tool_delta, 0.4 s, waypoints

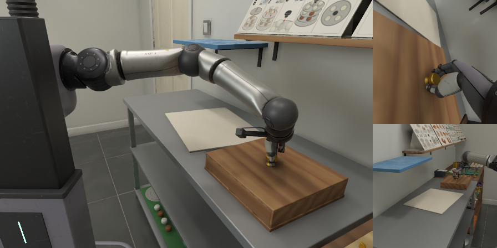R 238 344 568, 9 100 0, 35 -3 94, 13, tips 12 26 103, 20 54 105, 5 51 104, -8 36 47. Base. Camera 416, 0 38 92, 100 0 0

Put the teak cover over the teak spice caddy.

R500500499500500500506t500496500i500503500m500503500r500500500 B500500500
